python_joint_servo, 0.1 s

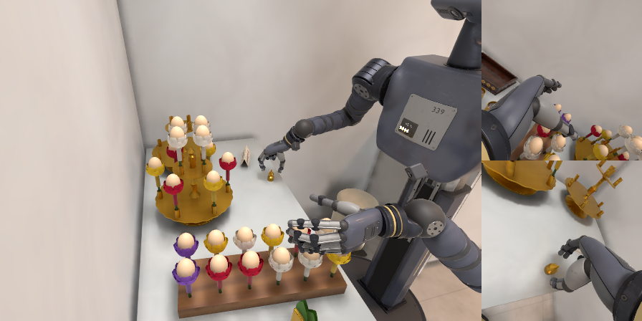R joints -39 34 15 135 5 -75 57, 305 -406 57, 0 0 -100, 77 -64 0, 53, tips 15 13 125, 23 80 125, 6 81 125, -10 40 66, -22 39 59. L joints 8 17 -16 129 10 -45 91, 547 88 326, 54 -83 -16, -84 -53 -10, 96, tips 15 12 123, 21 -106 124, 4 -106 125, -13 -107 122, -28 -104 102. Torso joints 717. Base. Camera 840 390 691, -37 -76 -53, -91 42 3
right.servo_j([-0.689, 0.591, 0.267, 2.362, 0.092, -1.304, 0.989])
right.gripper.move(0.053)
right.move_thumb(0.015, 0.013, 0.125)
right.move_index(0.023, 0.080, 0.125)
right.move_middle(0.006, 0.081, 0.125)
right.move_ring(-0.010, 0.040, 0.066)
right.move_little(-0.022, 0.039, 0.059)
left.servo_j([0.141, 0.289, -0.275, 2.253, 0.167, -0.779, 1.585])
left.gripper.move(0.096)
left.move_thumb(0.015, 0.012, 0.123)
left.move_index(0.021, -0.106, 0.124)
left.move_middle(0.004, -0.106, 0.125)
left.move_ring(-0.013, -0.107, 0.122)
left.move_little(-0.028, -0.104, 0.102)
torso.move(0.717)
base.move(0.000, 0.000, 0.000)

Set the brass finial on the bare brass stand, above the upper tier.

right.servo_j([-0.690, 0.565, 0.240, 2.312, 0.057, -1.239, 0.992])
right.gripper.move(0.044)
right.move_thumb(0.015, 0.018, 0.125)
right.move_index(0.023, 0.076, 0.125)
right.move_middle(0.006, 0.077, 0.125)
right.move_ring(-0.010, 0.040, 0.065)
right.move_little(-0.021, 0.038, 0.059)
